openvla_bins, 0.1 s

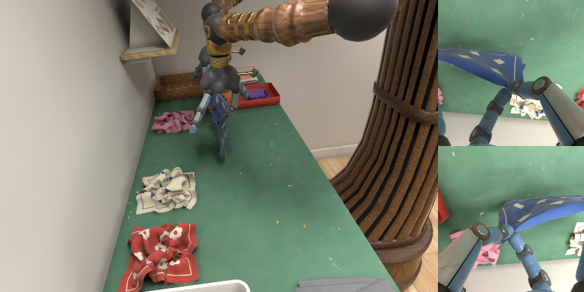R -10 -241 1215, 5 88 48, -69 38 -62, 0, tips 0 -8 177, 146 0 158, 1 5 171, -146 0 158. L 10 -100 986, 4 82 57, 80 32 -51, 0, tips 0 5 175, 146 0 158, 0 -14 175, -146 0 157. Base. Camera 644, -10 -84 -52

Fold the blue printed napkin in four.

121 130 128 128 128 128 0 128 128 128 128 128 128 128 128 128 128 128 128 122 130 128 128 128 128 0 128 128 128 128 128 128 128 128 128 128 128 128 128 128 128
